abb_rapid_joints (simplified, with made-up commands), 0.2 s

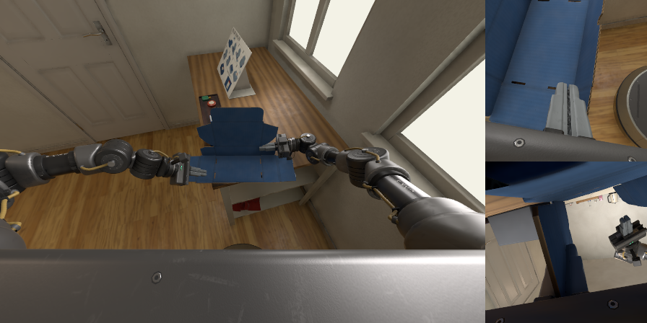R joints 58 21 -111 39 33 65 -97, 606 -90 868, -2 99 -13, -100 -2 1, 3. L joints 64 56 -93 122 -30 -14 41, 445 160 904, 26 -65 -71, -95 -2 -32, 1. Torso joints 783. Base. Head 0 56. Camera 119 0 1467, 56 0 -83, 0 -100 0
T_ROB_R: MoveAbsJ [57.9,20.5,-111.0,39.2,33.0,65.1,-97.3], v10, fine, tool0;
T_ROB_R: g_MoveTo 2.6;
T_ROB_L: MoveAbsJ [63.9,55.9,-92.6,122.0,-30.3,-14.2,41.2], v10, fine, tool0;
T_ROB_L: g_MoveTo 1.1;
Set_torso [783.2];
Set_base [0.0,0.0,0.0];
Set_head [0.1,55.9];

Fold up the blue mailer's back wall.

T_ROB_R: MoveAbsJ [58.4,20.7,-112.4,39.8,33.8,64.5,-98.4], v30, fine, tool0;
T_ROB_R: g_MoveTo 0.0;
T_ROB_L: MoveAbsJ [63.4,57.0,-91.1,110.2,-26.9,-0.2,33.2], v300, fine, tool0;
T_ROB_L: g_MoveTo 0.0;
Set_base [0.1,0.0,0.0];
